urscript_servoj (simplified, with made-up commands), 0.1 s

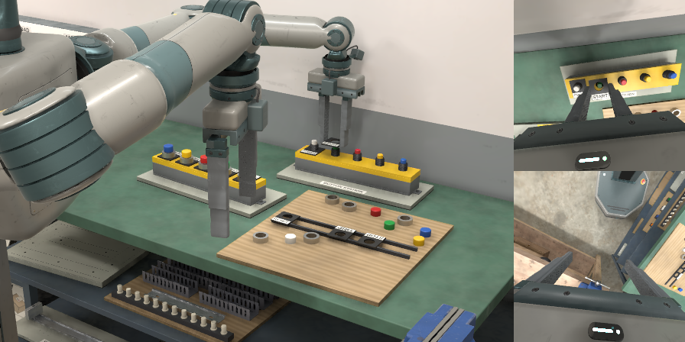R joints 113 39 -87 115 -66 97 -102, 495 -166 311, 0 0 -100, 0 100 0, 128. L joints 79 83 -79 82 89 -90 -109, 491 705 101, 0 0 -100, 95 -30 0, 42. Torso joints 710. Base. Camera 807 -1221 820, -24 89 -38, 97 25 0
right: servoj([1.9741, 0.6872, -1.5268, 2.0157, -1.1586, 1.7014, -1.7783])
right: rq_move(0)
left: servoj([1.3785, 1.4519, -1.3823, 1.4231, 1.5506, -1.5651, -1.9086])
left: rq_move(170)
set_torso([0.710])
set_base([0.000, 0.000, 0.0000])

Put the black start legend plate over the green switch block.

left: servoj([1.3564, 1.4542, -1.3913, 1.4312, 1.5509, -1.5270, -1.9115])
left: rq_move(190)
set_base([0.000, 0.000, -0.0005])
